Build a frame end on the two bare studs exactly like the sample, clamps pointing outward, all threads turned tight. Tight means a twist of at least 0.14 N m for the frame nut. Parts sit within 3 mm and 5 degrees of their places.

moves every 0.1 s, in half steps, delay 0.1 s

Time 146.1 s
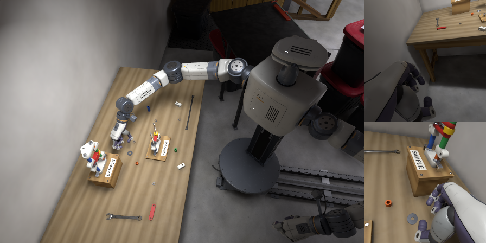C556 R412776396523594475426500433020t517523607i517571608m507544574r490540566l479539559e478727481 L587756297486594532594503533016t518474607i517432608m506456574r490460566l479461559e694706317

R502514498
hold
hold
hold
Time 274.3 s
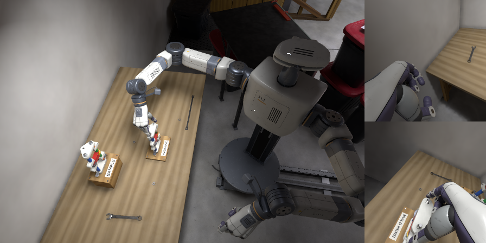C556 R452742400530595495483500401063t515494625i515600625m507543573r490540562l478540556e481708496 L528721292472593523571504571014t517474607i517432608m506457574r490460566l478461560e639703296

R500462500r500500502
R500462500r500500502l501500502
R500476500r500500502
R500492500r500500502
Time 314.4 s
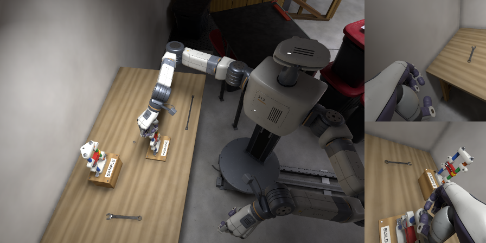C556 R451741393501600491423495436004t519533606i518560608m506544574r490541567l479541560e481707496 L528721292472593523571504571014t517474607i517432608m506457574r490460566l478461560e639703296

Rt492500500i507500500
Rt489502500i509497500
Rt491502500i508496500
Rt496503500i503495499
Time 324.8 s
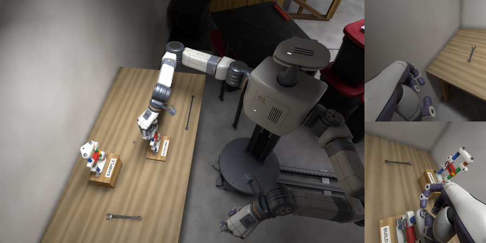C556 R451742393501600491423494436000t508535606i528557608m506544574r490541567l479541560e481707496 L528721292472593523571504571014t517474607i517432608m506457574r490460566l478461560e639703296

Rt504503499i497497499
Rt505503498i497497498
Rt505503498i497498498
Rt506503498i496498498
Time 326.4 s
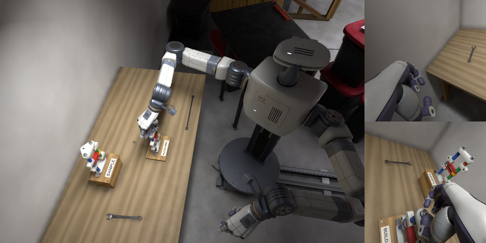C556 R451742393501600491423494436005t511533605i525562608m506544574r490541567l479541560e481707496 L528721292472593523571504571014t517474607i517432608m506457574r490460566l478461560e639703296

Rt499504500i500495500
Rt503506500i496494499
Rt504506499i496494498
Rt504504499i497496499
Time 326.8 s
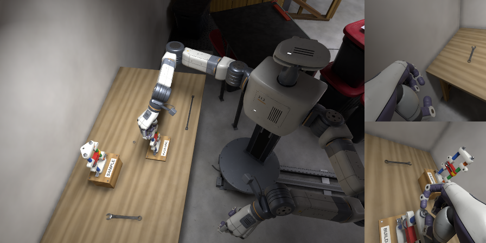C556 R451742393501600491423494436000t508537606i526556608m506544574r490541567l479541560e481707496 L528721293472593523571504571014t517474607i517432608m506457574r490460566l478461560e639703296

Ri497497499
Rt505502498
Rt506502498i496498498
Rt507502498
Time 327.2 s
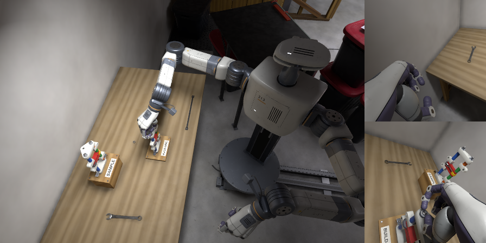C556 R451742393501600490423494436000t510536607i525557609m506544574r490541567l479541560e481707496 L528721292472593523571504571014t517474607i517432608m506457574r490460566l478461560e639703296

Rt507503498i496498498
Rt506503498i497497498
hold
Rt504503498i499497498
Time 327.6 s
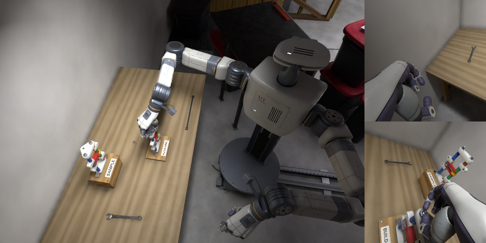C556 R451742393501600490423494436001t516535606i520558609m506544574r490541567l479541560e481707496 L528721293472593523571504571014t517474607i517432608m506457574r490460566l478461560e639703296

Rt502499500i499502499
Rt502497500i499505500
Rt500497500
Rt496498500i503503500
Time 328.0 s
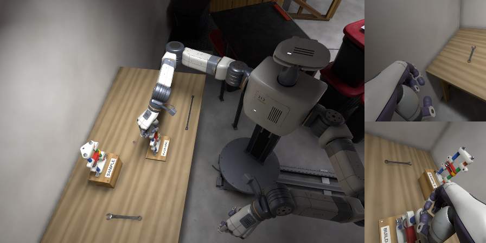C556 R451742393501600491423494436005t519533606i518561608m506544574r490541567l479541560e481707496 L528721292472593523571504571014t517474607i517432608m506457574r490460566l478461560e639703296

Rt491500500i507499499
Rt489502500i510496499
Rt491503500i507495500
Rt497504500i503495500
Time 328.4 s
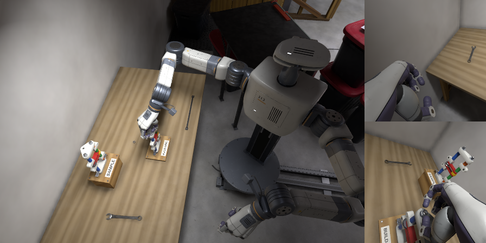C556 R451742393501600491423494436005t511533606i525561608m506544574r490541567l479541560e481707496 L528721292472593523571504571014t517474607i517432608m506457574r490460566l478461560e639703296

Rt502505499i498495499
Rt505506499i496494498
Ri496496499
Rt504503499
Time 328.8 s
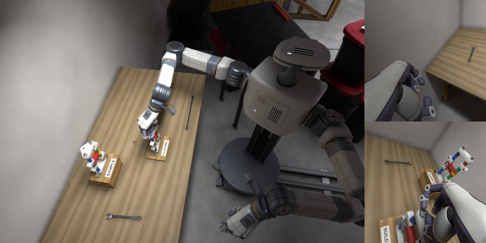C556 R451742393501600491423494436000t508537606i527556607m506544574r490541567l479541560e481707496 L528721293472593523571504571014t517474607i517432608m506457574r490460566l478461560e639703296

Rt505503499
Ri497497498
Rt506503498i496498498
Rt506503498i495498498
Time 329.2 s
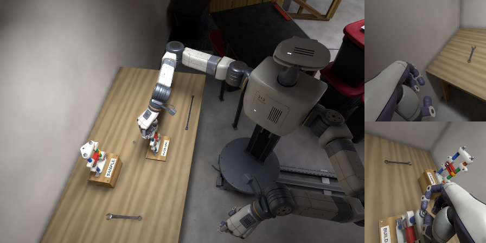C556 R451741393501600490423494436000t511536607i524557609m506544574r490541567l479541560e481707496 L528721293472593523571504571014t517474607i517432608m506457574r490460566l478461560e639703296

Rt507503498i496497498
Ri497497498
Rt505503498
R500502500t502499500i499501500
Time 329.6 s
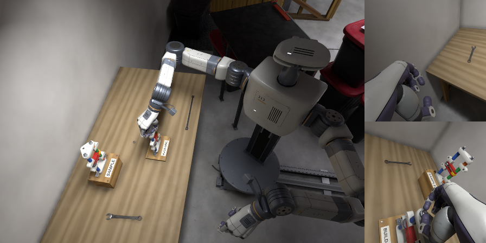C556 R451742393501600490423494436001t516535606i519558609m506544574r490541567l479541560e481707496 L528721293472593523571504571014t517474607i517432608m506457574r490460566l478461560e639703296

Rt502498499i499504499
Rt500497500i499505500
Rt498498500i502504500
Rt493499500i506501500
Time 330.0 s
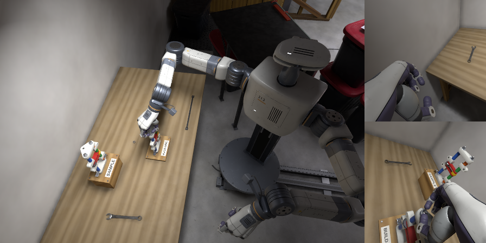C556 R451742393501600491423495436006t519533606i518562608m506544574r490541567l479541560e481707496 L528721292472593523571504571014t517474607i517432608m506457574r490460566l478461560e639703296

Rt490501500i510497500
Rt490502500i509496500
Rt494503500i504495500
Rt500505500i499494499
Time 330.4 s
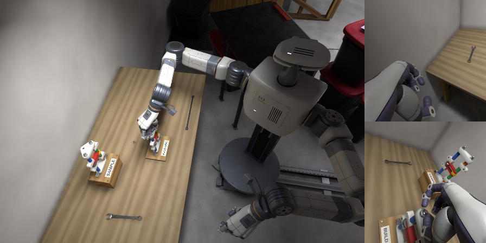C556 R451742393501600491423494436003t508534606i528560608m506544574r490541567l479541560e481707496 L528721292472593523571504571014t517474607i517432608m506457574r490460566l478461560e639703296

Rt504506499i496494498
Rt505505499i496495498
Ri497497499
Rt504503499
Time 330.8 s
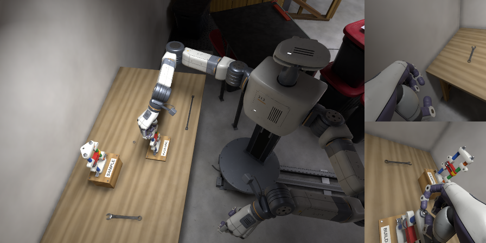C556 R451742393501600490423494436000t509537606i526556608m506544574r490541567l479541560e481707496 L528721293472593523571504571014t517474607i517432608m506457574r490460566l478461560e639703296

Rt505502498i497497498
Rt506502498i497497498
Rt506502498i496497498
Rt506503498i496497498
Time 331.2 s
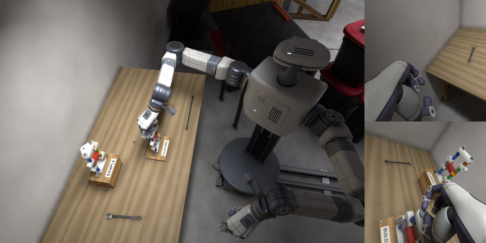C556 R451742393501600490423494436001t512535607i523557608m506544574r490541567l479541560e481707496 L528721292472593523571504571014t517474607i517432608m506457574r490460566l478461560e639703296

Rt505503498i496497498
Rt505504498
Rt503500500i499500500
Rt502499500i499502500
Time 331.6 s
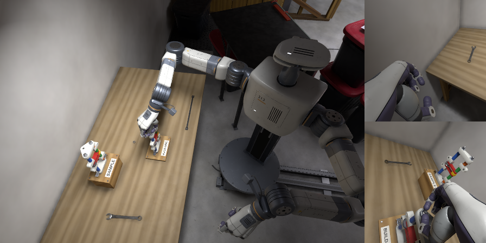C556 R451742393501600491423494436002t517535606i518558608m506544574r490541567l479541560e481707496 L528721292472593523571504571014t517474607i517432608m506457574r490460566l478461560e639703296

Rt501497499i499505499
Rt499497500i500504500
Rt495498500i504502500
Rt491501500i508499500
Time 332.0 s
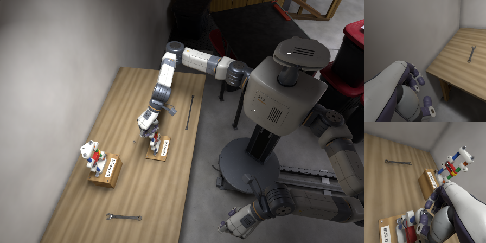C556 R451742393501600491423495436006t518532606i518562608m506544574r490541567l479541560e481707496 L528721292472593523571504571014t517474607i517432608m506457574r490460566l478461560e639703296

Rt490502500i510497500
Rt493503500i507496500
Rt498504500i502495499
Rt502506500i497494499
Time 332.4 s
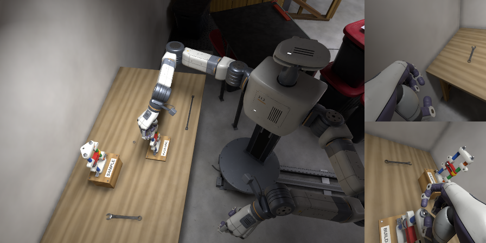C556 R451742393501600491423494436003t507534606i529559608m506544574r490541567l479541560e481707496 L528721292472593523571504571014t517474607i517432608m506457574r490460566l478461560e639703296

Rt504506499i496494498
Rt504504499
Ri497497499
Rt505502499
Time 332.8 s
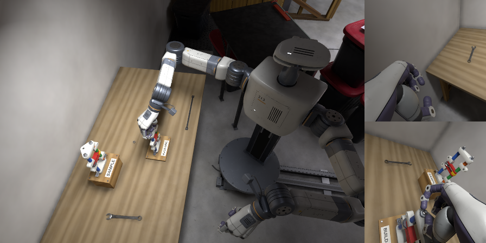C556 R451742393501600490423494436000t509537606i526556608m506544574r490541567l479541560e481707496 L528721293472593523571504571014t517474607i517432608m506457574r490460566l478461560e639703296

Rt506502498i496498498
Rt506502498i496498498
Rt507503498i496497498
Rt506503498i497497498
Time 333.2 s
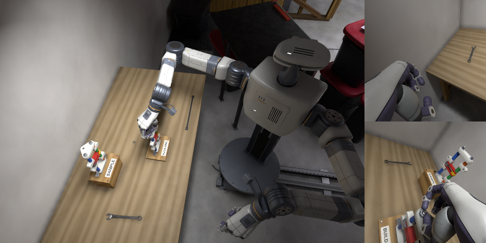C556 R451742393501600490423494436001t513535607i522558608m506544574r490541567l479541560e481707496 L528721293472593523571504571014t517474607i517432608m506457574r490460566l478461560e639703296

Rt505503498i497497498
hold
Rt502499500i499501500
Rt502498500i500504500
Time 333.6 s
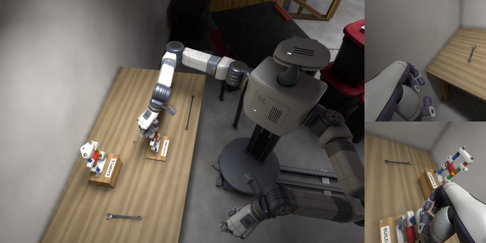C556 R451742393501600490423494436002t518535606i518558608m506544574r490541567l479541560e481707496 L528721292472593523571504571014t517474607i517432608m506457574r490460566l478461560e639703296

R500502500t501497500i500505500
Rt497498500i502504500
Rt492499500i506500500
Rt489501500i509497500
